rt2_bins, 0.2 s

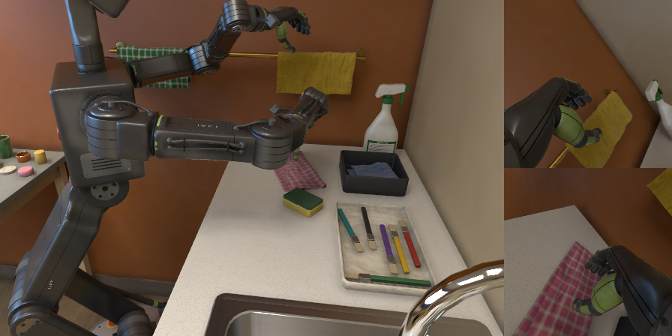R 565 -29 982, -1 1 -100, 19 98 0, 59, tips 15 10 125, 21 83 125, 4 83 126, -13 84 122, -28 88 109. L 585 8 1315, 65 18 -74, -71 -20 -67, 51, tips 15 -14 124, 21 -80 125, 4 -80 125, -13 -81 121, -27 -83 109. Base. Camera 31 -984 1483, 34 82 -46, 92 -38 0

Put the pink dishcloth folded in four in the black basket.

0 132 128 113 128 129 124 100 128 128 128 128 128 128 128 128 128 128 128 128 128 127 128 128 128 128 128 128 128 118 128 128 128 128 128 128 128 128 128 128 128 128 128 128 128 128 128 128
